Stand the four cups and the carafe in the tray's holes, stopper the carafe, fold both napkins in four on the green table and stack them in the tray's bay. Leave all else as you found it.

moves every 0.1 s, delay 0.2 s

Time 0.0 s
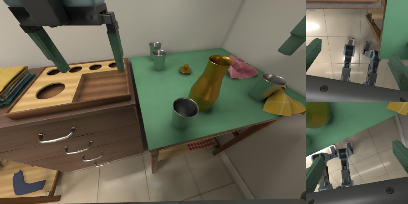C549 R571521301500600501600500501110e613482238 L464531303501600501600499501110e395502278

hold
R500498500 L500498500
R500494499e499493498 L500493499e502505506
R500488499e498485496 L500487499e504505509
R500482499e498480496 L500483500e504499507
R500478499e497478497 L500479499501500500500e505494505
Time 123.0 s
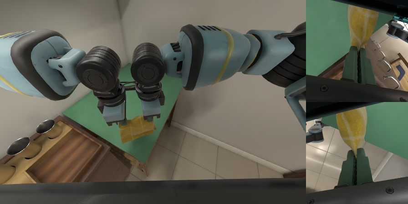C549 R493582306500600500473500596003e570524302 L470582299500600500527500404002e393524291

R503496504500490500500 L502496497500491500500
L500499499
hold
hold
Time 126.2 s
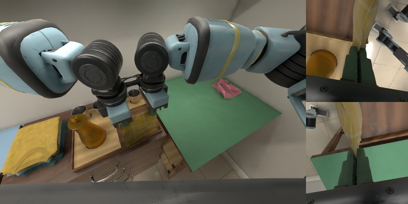C549 R495580309500600499457501590003e572525302 L471580297500600500543500410002e394522291

L500500500
hold
R500501499 L500502499
R503514493 L502514493
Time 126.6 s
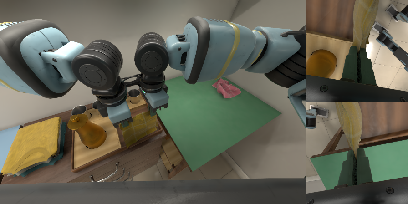C549 R495580309500600499457501590003e572525302 L472580297500600500543500410002e394522291

R505529487 L505528487
R505537488 L505537487
R503538493 L503539493
R495531508e495515503 L495531508e498515502
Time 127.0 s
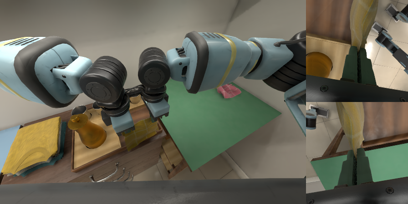C549 R496591305500600500457501590003e573530303 L473591293500600500543500410002e396528294

R488522524e488509503 L487521524
R484517532501500500500 L483517532
R483517533 L484518533
R485519533 L485518533
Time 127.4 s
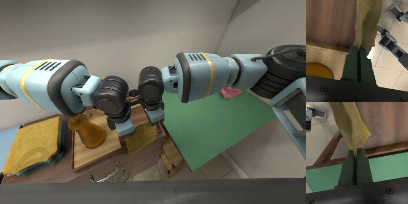C549 R492602313500600500457500590003e568537305 L469602302500600500543499410002e393534293

R486519532 L485518531
R486520529 L485520529
R487520526500500500500 L487521526499499500500
R489521523499499499500 L489522523
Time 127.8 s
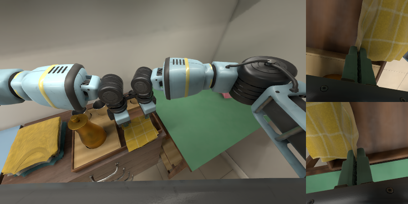C549 R486611326500600499457501590003e559544306 L462611315500600499543499410002e390540292

R490523521498499499500 L490523520498500499500
R491522518498500499500 L491522517498500499500e503510502
R493519515498500499527e481511496 L493519514498500499528
R497511508 L496511509499500499500
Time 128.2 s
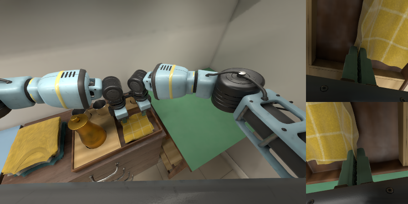C549 R481620336502600496457504590003e549551305 L458620324501600496543496410002e391545293

R498503503
L500500500
hold
hold
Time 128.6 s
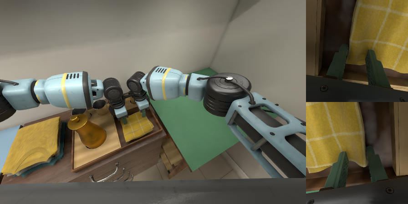C549 R480623338502600495457505590030e545552304 L457623327502600495543495410030e391547293

hold
hold
R499484504 L499485504
R500469508500501500504 L498470508500501499509
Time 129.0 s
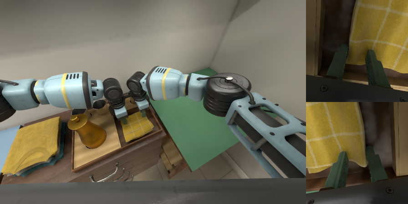C549 R480623338502600495457505590030e545552304 L457623327502600495543495410030e391547293

R512466506500505500500 L500461508502503494500
R529473502500509500506e531481505 L503461505503506488517
R544480499500512500500e548481503 L508462502504509482500
R553487495500514499506 L512465498505511477518
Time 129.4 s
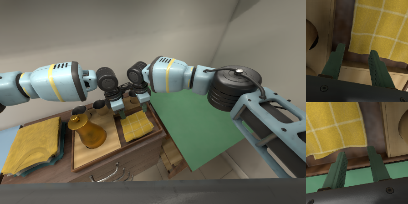C549 R486610340502600495463505593040e552545305 L457608330511599497538493408053e387541290

R556489493500516499500 L513466497506511475500e475503480
R557489493500516500506 L513465496506511475518
R557489493500516500500 L513464496506512475500
R557489494500516499506e552490483 L513464496506512475517
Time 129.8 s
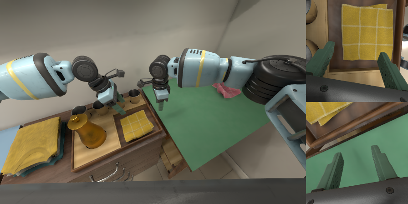C549 R510604338501600496486504599052e577540303 L462592328546589501519491402085e376542281

R557490494500515499500e549490480 L511465496506512475500
R556490494500515500507e547493477 L510467496505511477508
R557490493500516500500e545495474 L508473496504508482500
R557489494500516499506e541494472 L506481497503506487500
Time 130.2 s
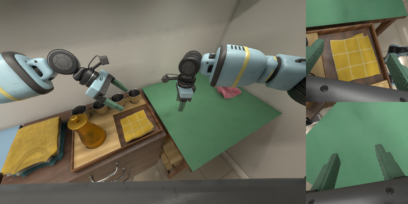C549 R535600335500600497509503600065e599536295 L467577326574567497498497400110e370548276

R557490493500515499500 L503491499501503493500
R556489494500515499506
R556490494500515499500
R557489494500515500506
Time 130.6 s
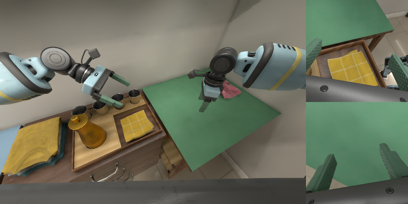C549 R560596332500600497533503594077e617536281 L469572326582557494493500400110e370550275

R557489494500516500500e527498466
R557489494500516499506
R556489494500515499500
R556489494501515499506
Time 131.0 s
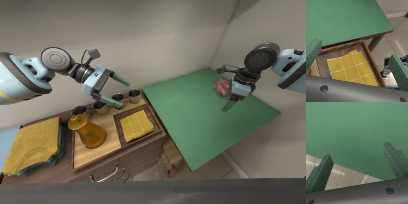C549 R585591329499600498554502584089e629535266 L469572326582558494493500400110e370550275

R556489494501516499500
R557489494500516499506
R557489494500515499500
R556490494500515499506 L500500500
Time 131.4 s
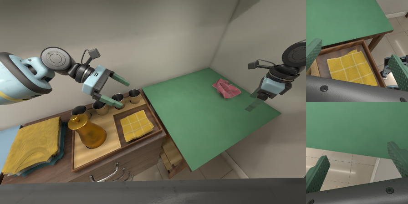C549 R610586326499600499573501569101e635537254 L469572326582558494493500400110e370550275

R555490494501515499500e505499485 Le500501500
R553490494501515499503e503497488
R543492495501512500500
R530495497500508500500
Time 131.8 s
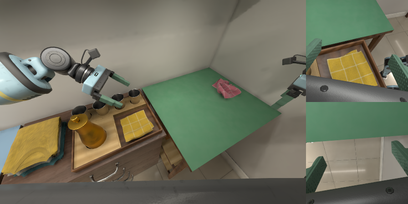C549 R635581323500600500587500550110e638537247 L469572326582558494493500400110e370550275

R515497499500504499500
R504499500 L500500500
hold
hold
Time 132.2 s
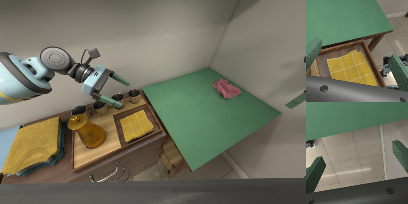C549 R643579322500600500590500543110e638537246 L469572326582558494493500400110e370550275

B500499501
B498494504
B497488510
B495482515
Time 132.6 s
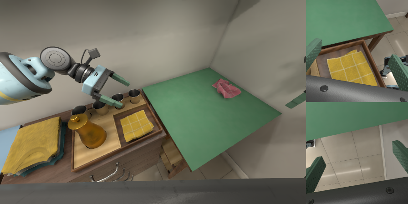C549 R643579322500600500590500543110e639537246 L469572326582557494493500400110e370550275

B494477519
B492473523
B491469526
B491467528
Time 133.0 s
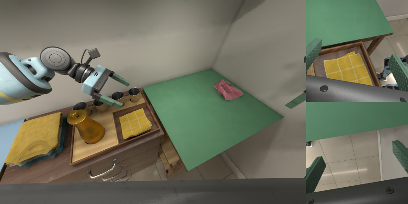C549 R643579322500600500590500543110e638537246 L469572326582558494493500400110e370550275

B491465529
B491465530
B491466529
B492468527
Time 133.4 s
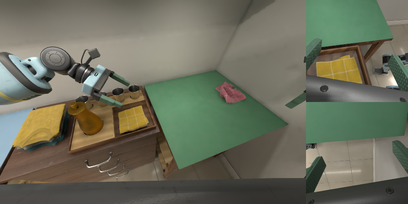C549 R643580322500600500590500543110e638537246 L469572326582558494493500400110e369550275

B492470525
B493474522
B494479518
B496485513
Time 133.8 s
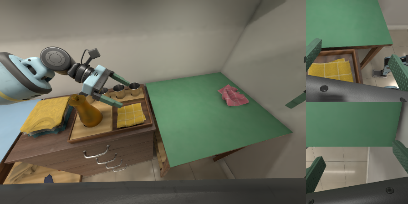C549 R643580322500600500590500543110e638537246 L469572326581558494493500400110e369550275

B497491508
B499496504
B500496504
B500491509
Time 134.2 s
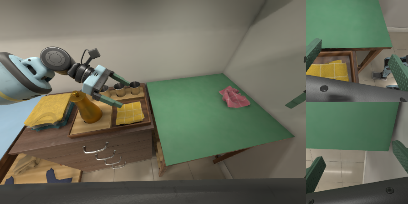C549 R643580322500600500590500543110e638537246 L469572326581558494493500400110e369550275

B499484516
B498478522
B497473527
B498469532
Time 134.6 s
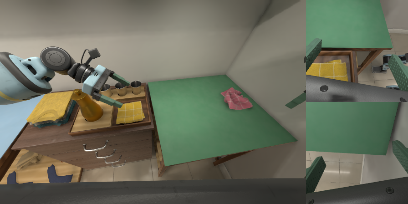C549 R643579322500600500590500543110e638537246 L469572326582558494493500400110e370550275

B498467534
B498466535
B498466535
B498468533
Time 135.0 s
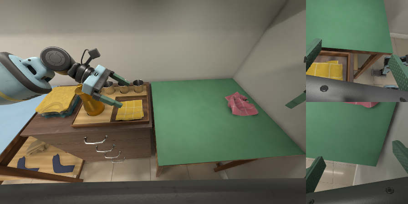C549 R643579322500600500590500543110e638537246 L469572326582558494493500400110e370550275

B498471530
B498476526
B499481521
B499486514
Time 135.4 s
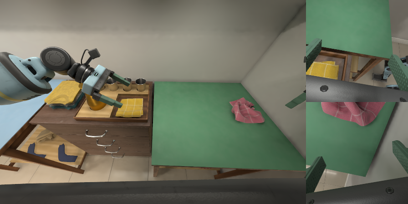C549 R643580322500600500590500543110e638537246 L469572326581558494493500400110e369550275

B499493507
hold
hold
hold
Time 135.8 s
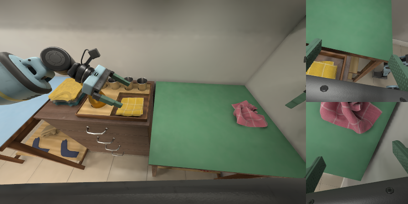C549 R643580322500600500590500543110e638537246 L469572326581558494493500400110e369550275

hold
hold
hold
hold
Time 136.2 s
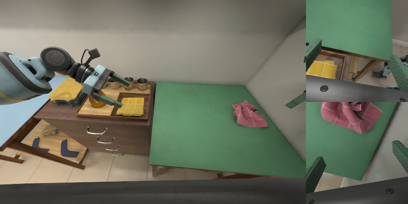C549 R643580322500600500590500543110e638537246 L469572326581558494493500400110e369550275

R493510511500509500492
R487520522500518500480
R482528530500524500500
R480531534500528500487
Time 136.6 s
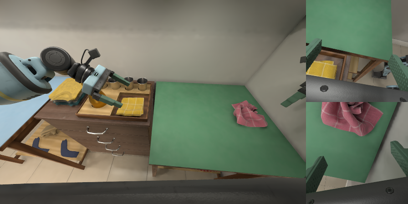C549 R640584327500600500595500531090e637537250 L469572326581558494493500400110e370550275

R478533536500529500500
R478533537500529499488
R479533536500530499500e477506537
R479532536501530500488
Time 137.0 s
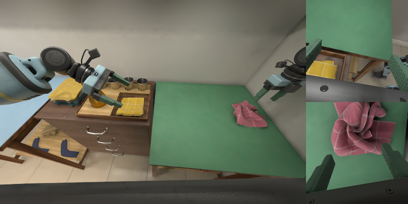C549 R631598342500600500599500488065e630540266 L469572326581558494493500400110e370550275

R479531536501529500500
R480532533500527500496
R487530523500520499500
R495528512501512499500
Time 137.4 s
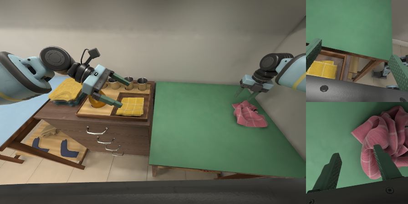C549 R622612358499600499585500447050e616545282 L469571325581558494493500400110e370550275

R502526503
R505525497500501500500
R507521494499500499500
R507517495
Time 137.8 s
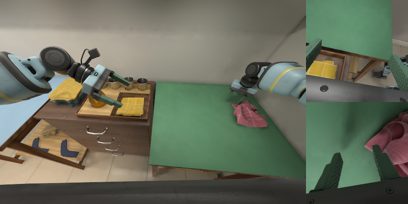C549 R621624360500600499578500438050e612552286 L469571325581558494493500400110e370550275

R504509497
R501503498500500499500
hold
hold
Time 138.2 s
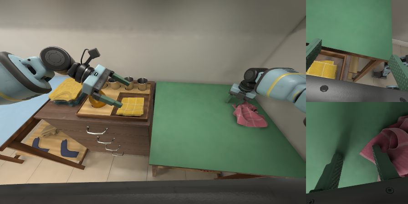C549 R623628359502600499578498438049e612554286 L469571326582558494493500400110e370550275

R504503497499500500488
R506503495499500500476
R507503494499500499500
R505503495499499499481e502496499
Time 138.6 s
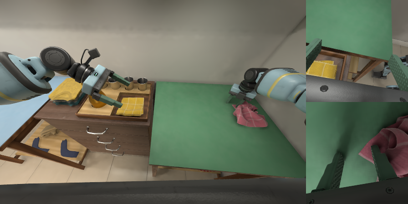C549 R625628358502600499578498437031e613554285 L469571326582558494493500400110e370550275

R505503495498499499500
R503503497498500499494
R505503495499500499494
R504503496
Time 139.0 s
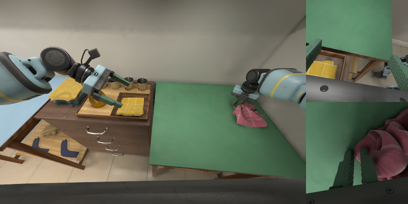C549 R627628356504600497578495438004e613553285 L469572326582558494493500400110e370550275

R504503496499500500495
hold
hold
R502501498 L493509501
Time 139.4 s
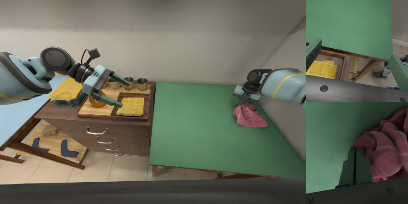C549 R628628356504600497578495438001e614552284 L469572326582558494493500400110e370550275

R501497498 L484520502
R497491497 L478527503
R493485498 L476528503
R490480497 L479524502
